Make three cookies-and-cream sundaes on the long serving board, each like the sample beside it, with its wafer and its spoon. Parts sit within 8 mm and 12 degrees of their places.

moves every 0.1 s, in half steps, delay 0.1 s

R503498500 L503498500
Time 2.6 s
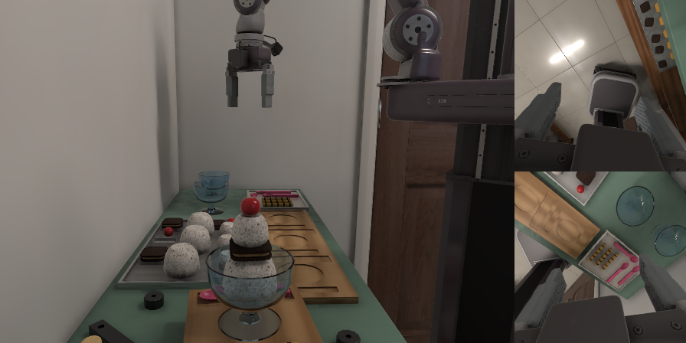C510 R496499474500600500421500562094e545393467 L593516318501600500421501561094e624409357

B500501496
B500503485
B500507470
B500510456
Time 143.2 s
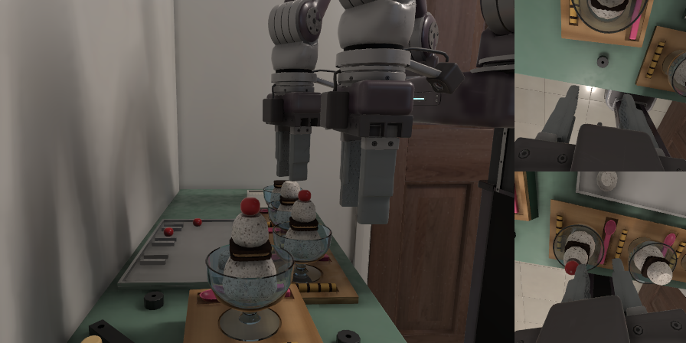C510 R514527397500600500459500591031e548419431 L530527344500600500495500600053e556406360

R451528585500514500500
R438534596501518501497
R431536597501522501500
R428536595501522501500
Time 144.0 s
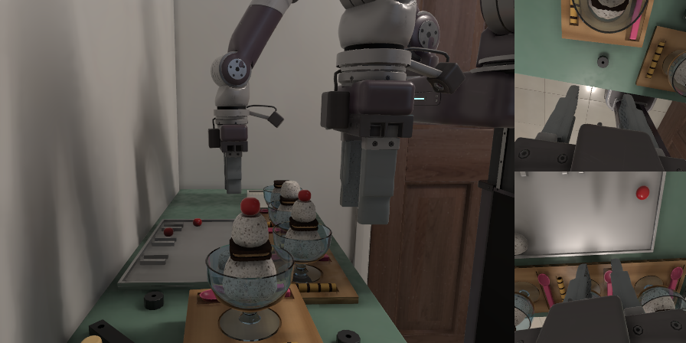C510 R487541433501600500485500599028e528429449 L530527344500600500495500600053e556406360

R440524553501512501500
R455518537501508501500
R456522530500508503500
R456532533500508503500
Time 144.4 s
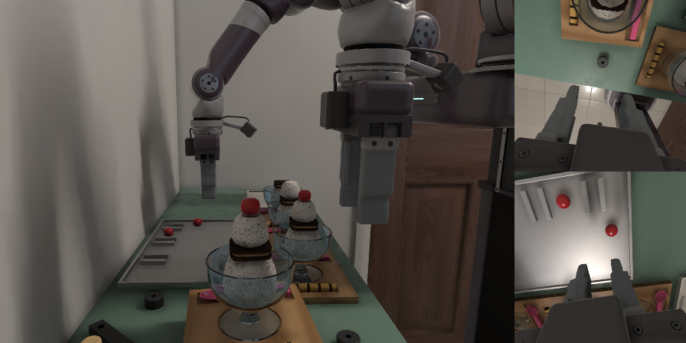C510 R474547443501600500493500600028e521439456 L530527344500600500495500600053e556406360

R464540527
R478540518501504501500
R492526506
R499508501
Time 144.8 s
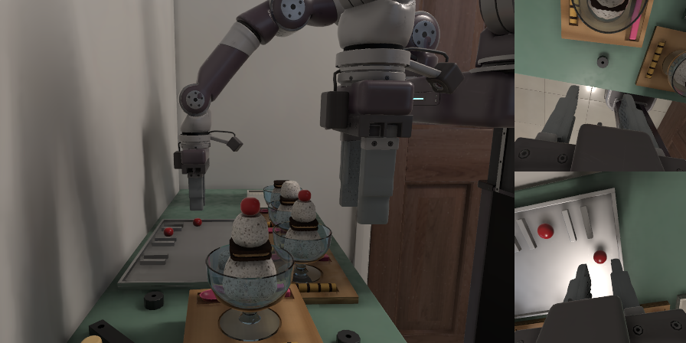C510 R468555448501600500497500600028e517449459 L529527345500600500495500600053e556406360

R503498500499500501500
hold
R501498501
R501502501
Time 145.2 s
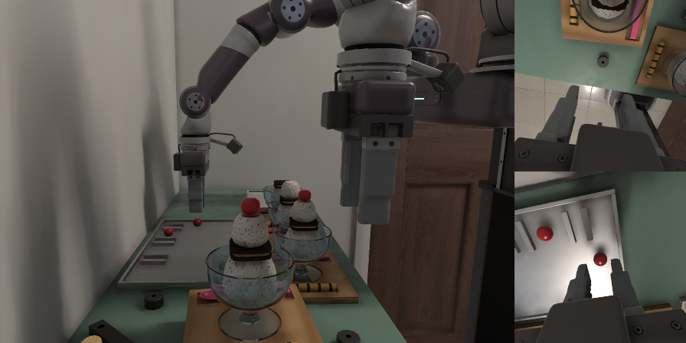C510 R468555448500600500497500600028e517450459 L530527344500600500495500600053e556406360

R501514501
R501528501
R501536501
R501536501
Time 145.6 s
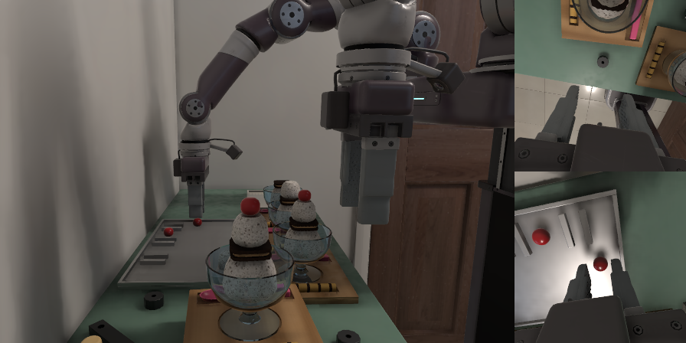C510 R467559448500600500497500600028e516453459 L530527344500600500495500600053e556406360

R501524501
R501512501
hold
hold
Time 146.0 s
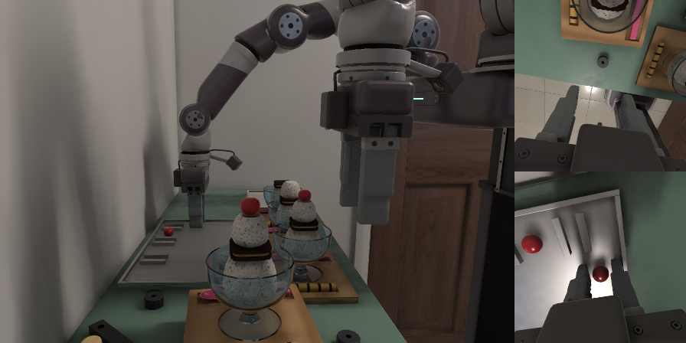C510 R467564448500600500497500600028e516458459 L530527344500600500495500600053e556406360

R501498501500500500489
hold
hold
hold
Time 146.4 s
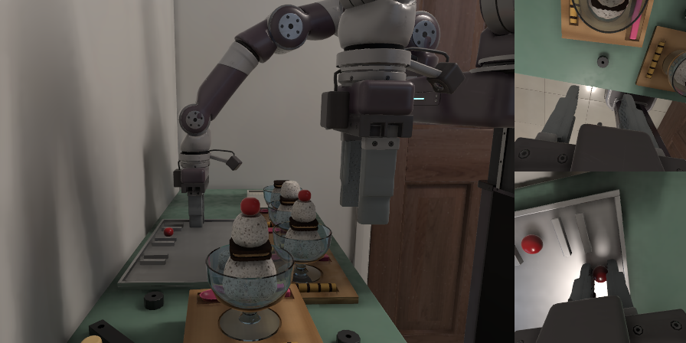C510 R467564448500600500497500600019e516458459 L530527344500600500495500600053e556406360

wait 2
R506478500
R513458495
R538438483
R565432471
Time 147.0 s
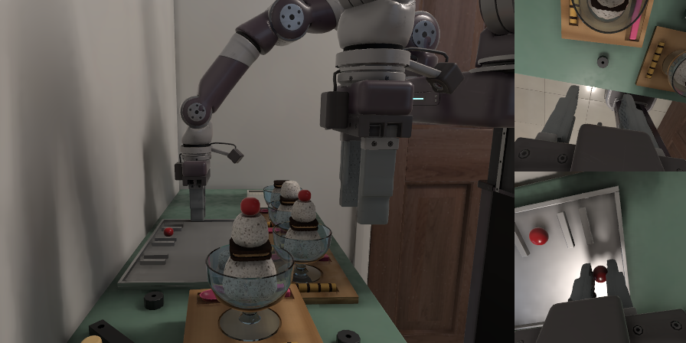C510 R468560447500600500497500600019e516454459 L529527344500600500495500600053e556406360

R583428460
R590430456
R593432456
R595434457
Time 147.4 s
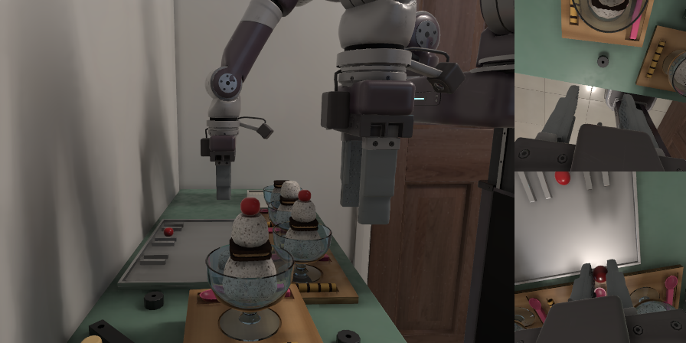C510 R483546440499600500497500600019e524434454 L530527344500600500495500600053e556406360

R596434458
R596438458
R593444456
R589454457
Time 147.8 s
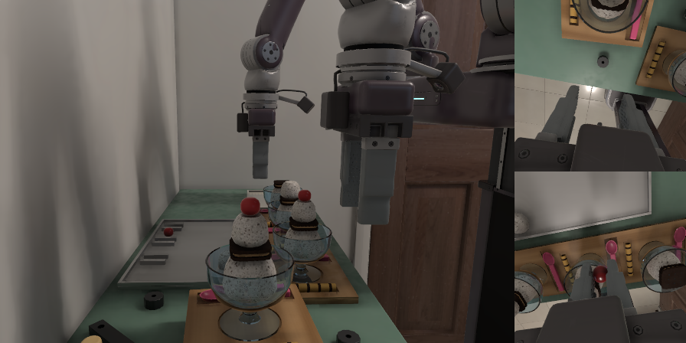C510 R505532429499600500497500600019e537418448 L530527344500600500495500600053e556407360

R570480469
R546502483
R521510492
hold
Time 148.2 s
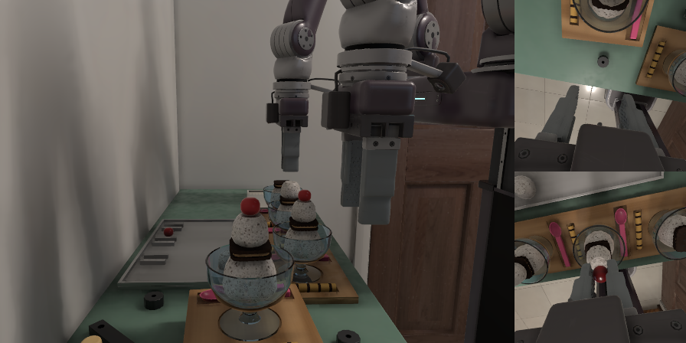C510 R517529423500600500497500600019e546412445 L530527344500600500495500600053e556407360

hold
hold
R504510501
R504520501
